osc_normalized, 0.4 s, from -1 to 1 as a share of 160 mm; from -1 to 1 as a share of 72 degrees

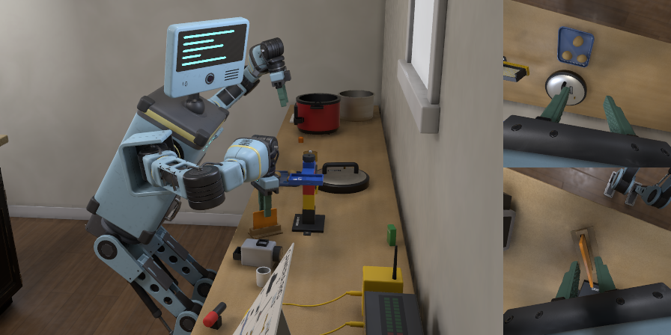R 402 -219 78, 0 0 -100, -53 85 0, 26. L 402 323 300, 21 -1 -98, -1 100 -1, 58. Base. Camera 655 -1819 792, -17 93 -33, 99 17 -3

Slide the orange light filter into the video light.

[0.000, 0.001, -0.002, 0.000, 0.000, 0.000, 0.99, 0.000, 0.000, 0.000, 0.000, 0.000, 0.000, -0.06, 0.000, 0.000, 0.000]
